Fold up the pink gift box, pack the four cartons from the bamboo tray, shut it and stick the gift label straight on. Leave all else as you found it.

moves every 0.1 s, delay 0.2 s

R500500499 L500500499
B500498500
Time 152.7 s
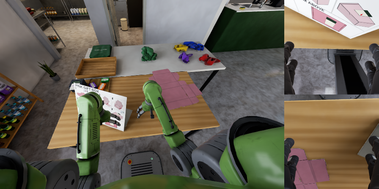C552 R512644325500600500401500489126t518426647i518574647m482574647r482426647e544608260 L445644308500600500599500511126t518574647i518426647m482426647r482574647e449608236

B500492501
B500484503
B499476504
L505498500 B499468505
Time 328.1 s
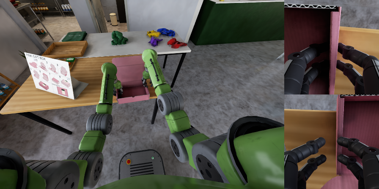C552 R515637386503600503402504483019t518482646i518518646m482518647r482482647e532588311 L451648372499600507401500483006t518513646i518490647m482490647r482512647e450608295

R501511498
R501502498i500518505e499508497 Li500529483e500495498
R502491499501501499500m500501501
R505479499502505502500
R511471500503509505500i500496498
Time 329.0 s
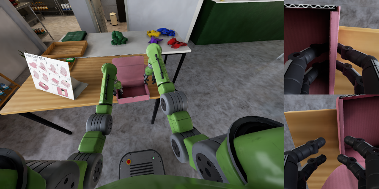C552 R519628385498600505400498494029t518482646i518527649m482518647r482482647e535585308 L451649372499600507401500483003t518511646i518491646m482491646r482511646e450607293

R517491503503514509500e514496495 L505499506e500500503
R517491502503514509500 L510499513500501500500e504495515
R517492502503514508500 L515499522500502500500e507489522
R517492502503514508500 L519499528501503500500
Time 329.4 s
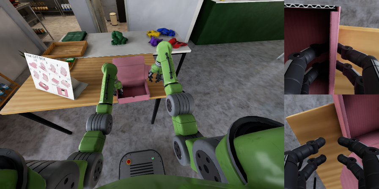C552 R525624387487599511402486514021t518482646i518519647m482518647r482482647e541584306 L452649373499600507401500483003t518511646i518492646m482491646r482511646e450607294

R517491502503514508500 L520499529501503500500
R517491502503514509500 L519499527
R516491502503513509500 L515499522501502500500
R515492501503512507500 L511499516
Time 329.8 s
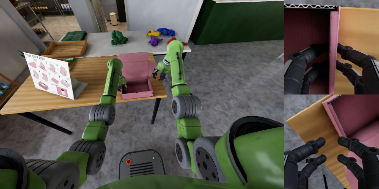C552 R533620388479596519410473534020t518482646i518519647m482518647r482482647e546584302 L460648384499600506401500487003t518511646i518492646m482491646r482511646e454600304

R509495500502508504500 L506499507
Re502510504 Le501497502
L499500499
hold
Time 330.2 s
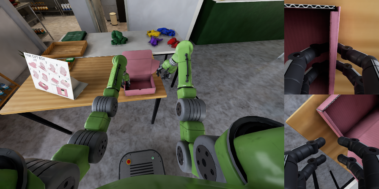C552 R538617389473592527420463547020t518482646i518519647m482518647r482482647e550585299 L465648391499600507401500489003t518511646i518492646m482491646r482511646e456595310

hold
hold
hold
L499499497
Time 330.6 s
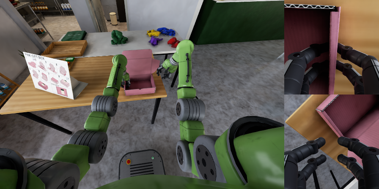C552 R538616389473592527420462547020t518482646i518519647m482518647r482482647e550586300 L465647391499600507401500489003t518511646i518492646m482491646r482511646e456594310

R499500498 L498499497
hold
hold
L500499498
hold
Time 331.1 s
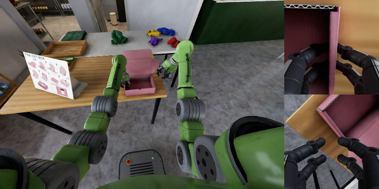C552 R538616389473592527420463547020t518482646i518519647m482518647r482482647e550586300 L464647391499600507401500489003t518511646i518491646m482491646r482511646e456594310

B501500500
B506502500
B514505500
B523507500
B531509500
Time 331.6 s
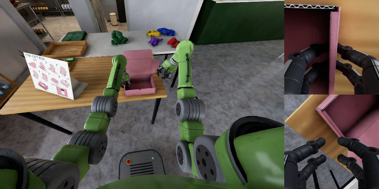C552 R538616390473592528420462547020t518482646i518519647m482518647r482482647e550586300 L464647391499600507401500489003t518511646i518492646m482491646r482510646e456594310

B537512500
B543514500
B547515500
B550515500
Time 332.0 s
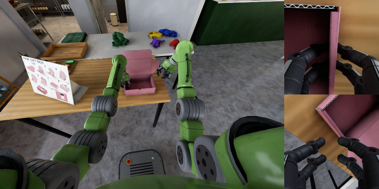C552 R538616390473592527420463547020t518482646i518519647m482518647r482482647e551586298 L464647391499600507401500489003t518511646i518492646m482491646r482511646e457594308

B551516500
B552516499
B551516499
B548515500
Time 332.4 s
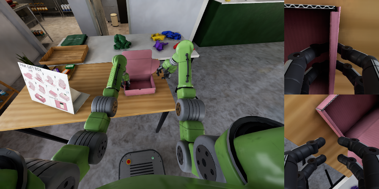C552 R538616389473592527420463547020t518482646i518519647m482518647r482482647e551586297 L464647391499600507401500489003t518511646i518492646m482491646r482511646e457594307

B544514501
B539513500
R500498497 B533511500
B526508500
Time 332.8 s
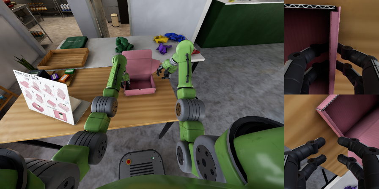C552 R538616389473592527420463547020t518482646i518519647m482518647r482482647e551586297 L465647390499600507401500489003t518511646i518492646m482491646r482511646e458594307

B517505500
B509503500
hold
hold
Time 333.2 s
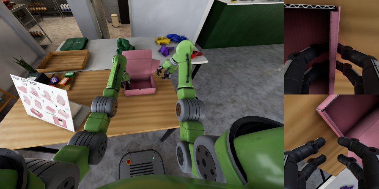C552 R538616388473592527420463547020t518482646i518519647m482518647r482482647e551586298 L465647390499600507401500489003t518511646i518492646m482491646r482511646e457594308

hold
hold
hold
hold
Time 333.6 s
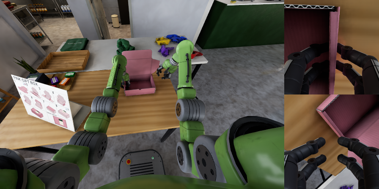C552 R538616389473592528420462547020t518482646i518519647m482518647r482482647e550586300 L464647391499600507401500489003t518511646i518491646m482491646r482511646e456594310

hold
hold
Rt500497501i500502500m500502500r500498500 Lt500484492i500522488m500523487r500477488
Rt500491501i500508500m500508500r500492500 Lt500494498i500508497m500508497r500492497
